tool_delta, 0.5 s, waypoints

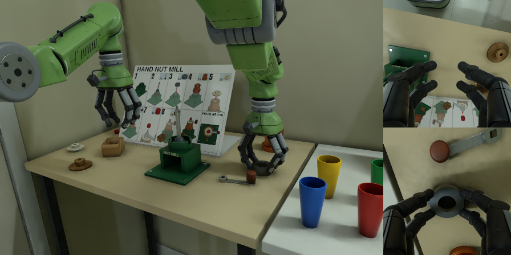R 169 337 716, 0 100 0, -79 0 61, 39, tips 19 -28 146, 18 27 146, -18 27 146, -18 -28 146. L -206 206 758, 1 100 0, -92 1 40, 33, tips 18 24 147, 18 -25 147, -18 -24 147, -18 25 147. Base. Camera 1160, -2 30 95, 100 6 0

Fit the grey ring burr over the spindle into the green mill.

R500500499500500500485t500513496i500482495m500483494r500518495 L562597567499501508503t500502500i500499500m500498500r500501500 B500500500
